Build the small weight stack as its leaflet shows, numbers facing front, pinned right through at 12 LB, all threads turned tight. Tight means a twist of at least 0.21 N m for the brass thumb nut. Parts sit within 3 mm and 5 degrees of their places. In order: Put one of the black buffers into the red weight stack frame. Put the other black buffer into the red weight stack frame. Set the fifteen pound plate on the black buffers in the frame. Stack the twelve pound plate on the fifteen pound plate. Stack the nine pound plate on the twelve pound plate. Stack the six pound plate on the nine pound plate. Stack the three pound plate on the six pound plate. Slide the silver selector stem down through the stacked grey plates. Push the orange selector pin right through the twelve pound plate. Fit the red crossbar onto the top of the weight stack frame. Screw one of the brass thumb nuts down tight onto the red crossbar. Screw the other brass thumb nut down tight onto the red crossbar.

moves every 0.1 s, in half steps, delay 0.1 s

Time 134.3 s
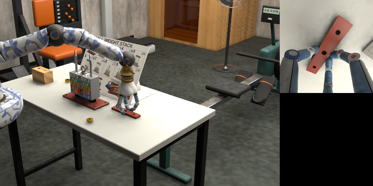C523 R486689651500600500567500574025t500471646i509513642m491513642e410599650

R496488501
R492462500i494482493m505483493
R475434497i489486491m510487492
R450416493e455408511
R429414489e439396512
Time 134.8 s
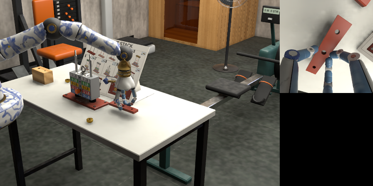C523 R483681651500600500567500574024t500470647i509512642m492512642e407592650

R414416486
R406418486
R403418492
R405418502
R409418513i492486493m508486492
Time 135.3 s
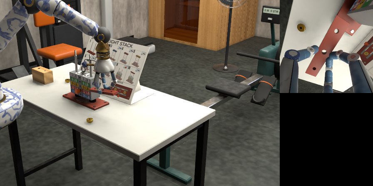C523 R459659649502600500567499574023t500471647i507512641m493513641e387564651

R413416525
R417416536501502504500
R422418548
R426420559
R431422564498500502500
